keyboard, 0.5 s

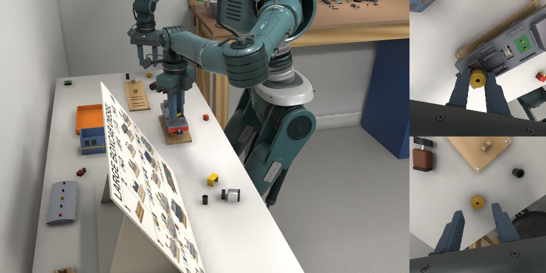R -208 576 1569, 0 100 0, -97 0 25, 42. L -77 550 1108, 0 100 0, 55 0 84, 22. Base. Camera 1485, 0 49 87, 100 0 0

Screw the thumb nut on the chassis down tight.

L> q3 z15
